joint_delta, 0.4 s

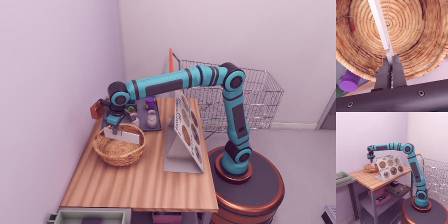R joints -45 14 81 -6 76 36, 621 534 980, 18 3 -98, -17 98 0, 5. Base. Camera 50 1181 1692, 34 -74 -58, -90 -43 3

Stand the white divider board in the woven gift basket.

R501505552501447504496 B500500500
